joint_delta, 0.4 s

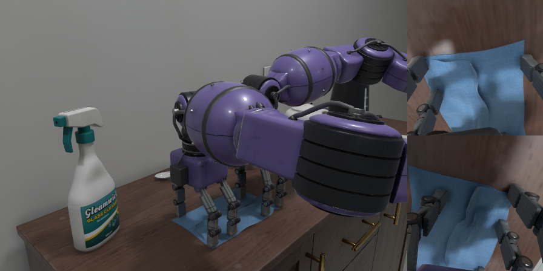R joints 152 15 -96 66 -63 80 169, 559 272 20, -1 0 -100, -100 0 1, 76. L joints 132 105 -92 99 103 -87 110, 585 430 8, -1 0 -100, 100 -3 -1, 115. Torso joints 194. Camera 124 871 419, 68 -67 -32, -71 -71 -2

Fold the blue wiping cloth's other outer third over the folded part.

R504502502500502504498500 L503500505497501492497499
